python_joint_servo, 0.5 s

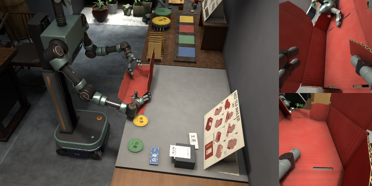R joints 32 10 47 87 -83 -25, 610 -106 827, 20 96 -22, 95 -14 27, 89, tips 0 -53 145, 12 52 146, -12 53 147. L joints 1 12 108 70 -67 -28, 527 100 897, 48 -81 -34, -58 0 -81, 89, tips 0 53 146, 12 -53 147, -12 -53 147. Torso joints 667. Base. Camera 794 -1454 2054, -11 74 -67, 99 14 -1
right.servo_j([0.560, 0.166, 0.817, 1.513, -1.445, -0.437])
right.gripper.move(0.089)
right.move_thumb(0.000, -0.053, 0.145)
right.move_index(0.012, 0.052, 0.146)
right.move_middle(-0.012, 0.053, 0.147)
left.servo_j([0.024, 0.204, 1.881, 1.214, -1.165, -0.486])
left.gripper.move(0.089)
left.move_thumb(0.000, 0.053, 0.146)
left.move_index(0.012, -0.053, 0.147)
left.move_middle(-0.012, -0.053, 0.147)
torso.move(0.667)
base.move(0.000, 0.000, 0.000)

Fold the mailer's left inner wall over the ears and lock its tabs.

right.servo_j([0.542, 0.163, 0.810, 1.492, -1.412, -0.510])
right.gripper.move(0.094)
right.move_thumb(0.000, -0.061, 0.144)
right.move_index(0.012, 0.048, 0.147)
left.servo_j([-0.115, 0.615, 1.848, 1.668, -0.981, -0.471])
left.gripper.move(0.090)
left.move_thumb(0.000, 0.054, 0.145)
torso.move(0.665)
